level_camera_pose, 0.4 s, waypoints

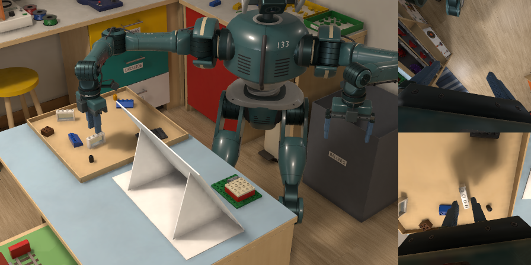R -349 1002 1540, 0 100 0, 67 0 -74, 30. L 445 948 1403, 0 100 0, 98 0 -18, 110. Base. Camera 1079, 0 55 83, 100 0 0
R413750635500600500567500426030 L611737601500600500598500482110 B500500500

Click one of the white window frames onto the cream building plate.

R413760635500600500567500426030
